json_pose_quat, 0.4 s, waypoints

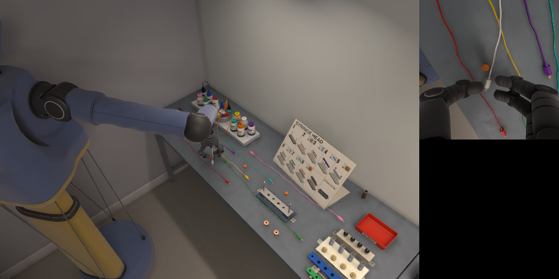R 450 -715 49, 0 0 -100, 40 -92 0, 19, tips 0 -22 158, 15 20 160, -15 20 160. Base. Camera -709 -1126 1402, 67 24 -70, 23 -97 -10
{"arm": {"position": [0.450, -0.715, 0.049], "rotation": [0.002, -0.979, -0.202, 0.001], "gripper": 0.019, "thumb": [0.000, -0.022, 0.158], "index": [0.015, 0.020, 0.160], "middle": [-0.015, 0.020, 0.160]}, "base": [0.000, 0.000, 0.000]}

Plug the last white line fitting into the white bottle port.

{"arm": {"position": [0.451, -0.714, 0.047], "rotation": [0.004, -0.990, -0.140, 0.002], "thumb": [0.000, -0.021, 0.158]}}
